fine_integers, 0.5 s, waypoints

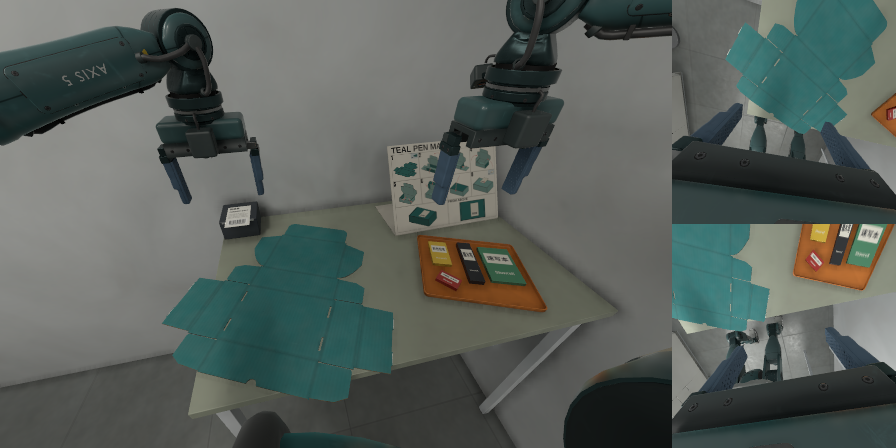R 378 -298 384, 0 0 -100, 0 -100 0, 110. L 531 73 348, 0 0 -100, 0 -100 0, 110. Base. Head -14 37. Camera 114 -22 567, 77 -19 -61, -24 -97 0
37771,-29825,38423,-31403,-3,6,11000,53092,7304,34830,-31406,1,5,11000,0,0,0,-2447,6494

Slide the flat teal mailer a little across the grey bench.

37749,-29739,38469,-31408,-4,23,11000,53092,7397,34863,-31416,-8,8,11000,5976,-6033,-204,-2447,6495
